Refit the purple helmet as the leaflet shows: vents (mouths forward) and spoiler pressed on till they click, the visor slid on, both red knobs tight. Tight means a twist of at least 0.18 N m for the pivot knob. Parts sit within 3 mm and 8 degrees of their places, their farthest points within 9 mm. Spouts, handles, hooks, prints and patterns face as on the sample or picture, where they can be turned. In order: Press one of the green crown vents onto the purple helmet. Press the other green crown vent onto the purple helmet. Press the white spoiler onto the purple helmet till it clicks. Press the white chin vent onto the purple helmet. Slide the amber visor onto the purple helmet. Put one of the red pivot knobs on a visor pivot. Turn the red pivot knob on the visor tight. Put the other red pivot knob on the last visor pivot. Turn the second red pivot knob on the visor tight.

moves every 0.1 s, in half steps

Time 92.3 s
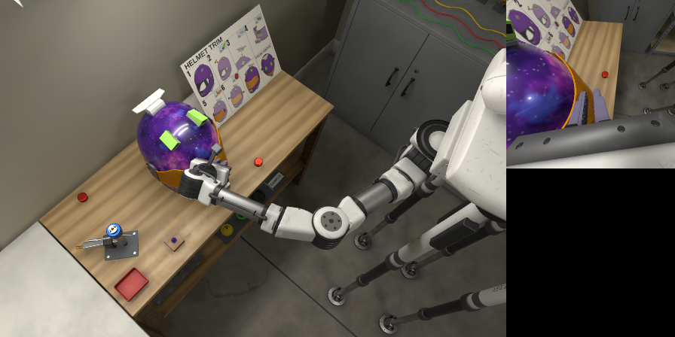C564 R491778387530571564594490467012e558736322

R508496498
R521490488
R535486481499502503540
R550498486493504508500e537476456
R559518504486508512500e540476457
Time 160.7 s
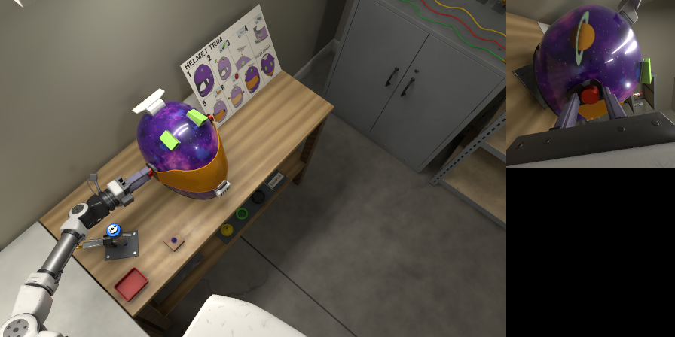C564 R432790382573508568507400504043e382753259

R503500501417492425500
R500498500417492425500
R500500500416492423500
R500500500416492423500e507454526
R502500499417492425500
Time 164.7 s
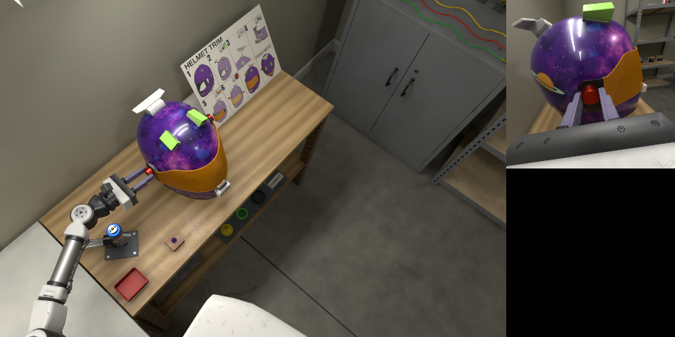C564 R432790383571509570570496429030e386773253

R499500498585514574500
R499500498583514575500
R500500500581514576500
R500500500577512572500e522532506
R499500498549508546500
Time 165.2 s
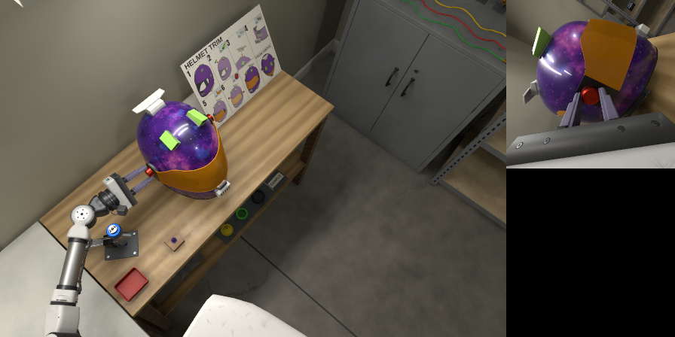C564 R432789383572508569537580452031e392785252

R499500498520506519500
hold
hold
R499500498498502501512
hold
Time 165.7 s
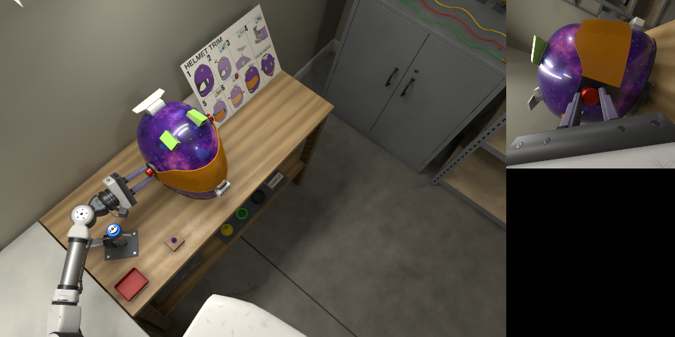C564 R432789383573507568534583455033e393787252

hold
hold
R503502501493500495500
R503500501466496468500
R503500501436494442500
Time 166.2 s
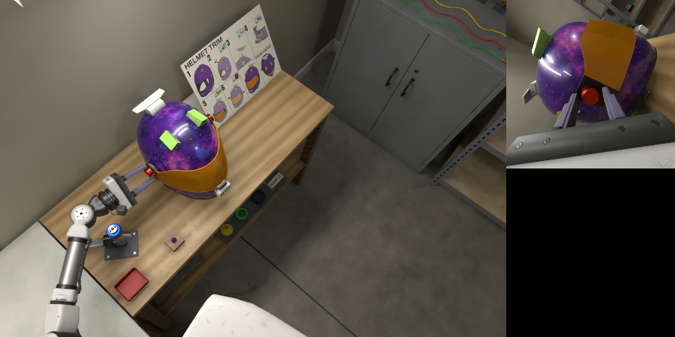C564 R432789383573508568545569444043e392785253

R500500500421492427500
R500500500417492425500e476452502
R500500500416492423500
R500498500416490423500
R502500499416490423500
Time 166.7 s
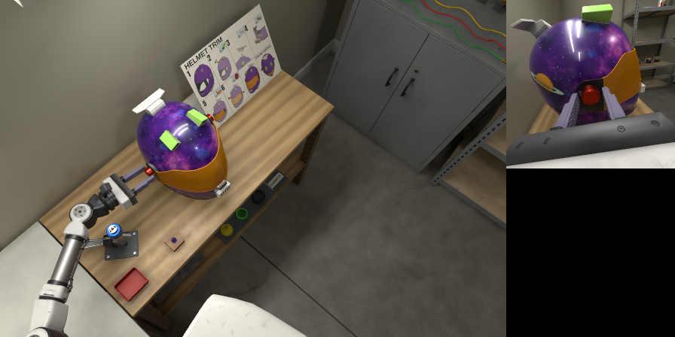C564 R432790383573508568568476431043e386774253

R500500500417492425500e482448508
R500500500417492425500
R501500502417492425500
R502498499417492425500
R500500500417492425500
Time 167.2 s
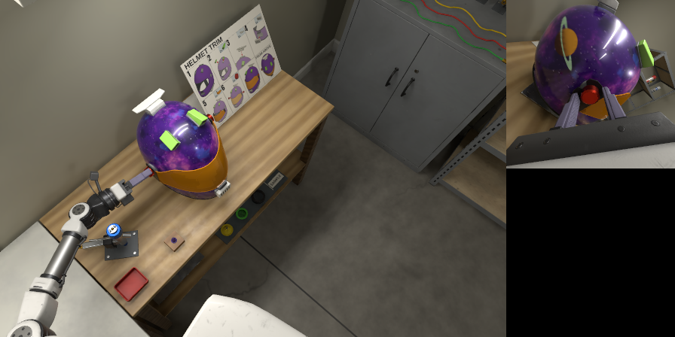C564 R432789383573508568527405482043e383762256

R500500500417490425500
R501500502416490423500e495450516
R502500499416492423500
R500500500417492425500
R501500502417492425500
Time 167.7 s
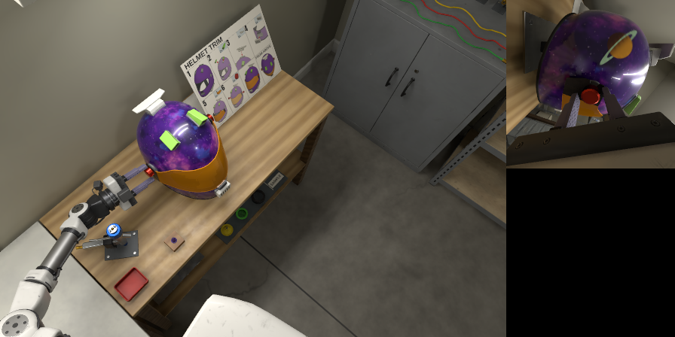C564 R432790383573508568461423551043e382750260

R503498501417492425500e505452525
R502500499417492425500
R500500500417492425500
R500500500417492425500
R501500502417492425500
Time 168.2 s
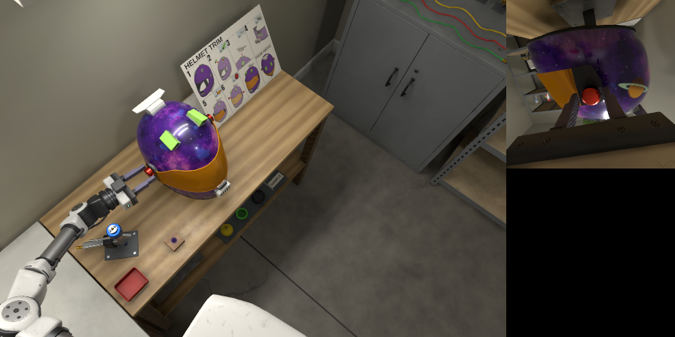C564 R432789383573508568432513572043e383739265

R502500499417492425500e514454524
R502500499422492429500
R500500500450494455500
R500500500479498482500
hold
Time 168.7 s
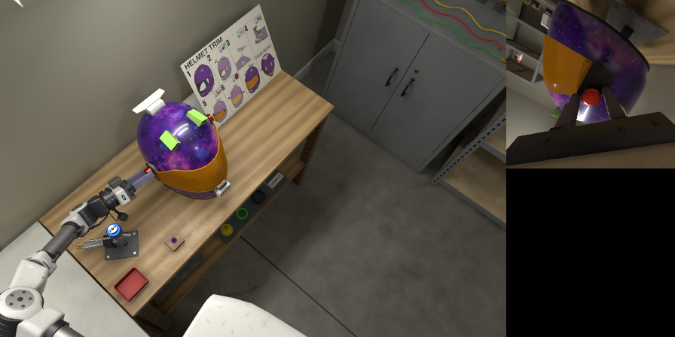C564 R432789383573508568446568550043e386732270

R500500500500500500460
R500502500500500500460
R500500500500500500460
R500500500
R502498499502502499468
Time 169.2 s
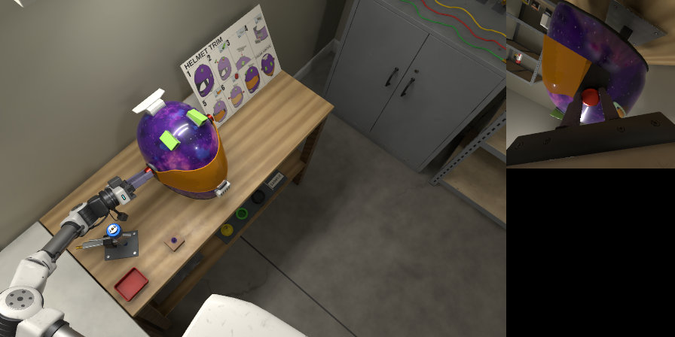C564 R432790383573509568445568549031e386732270

hold
R502498499507502505500
R502498499535504531500
R502498499564508558500e490524483
R502498499581512572500
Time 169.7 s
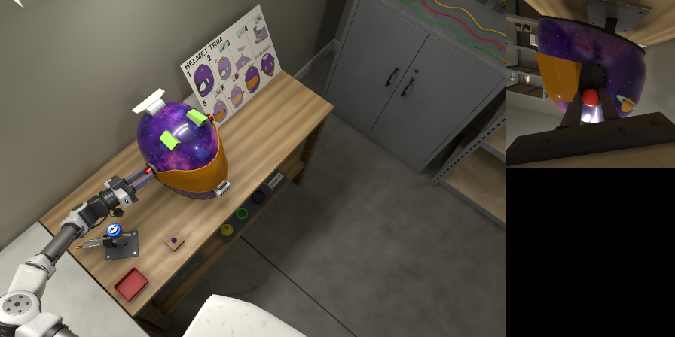C564 R432790383572510569432533565031e384734268

R502498499587514573500
R501498497587514573500
R501498497585514574500e495538487
R501498497583514575500
R501498497584514577500
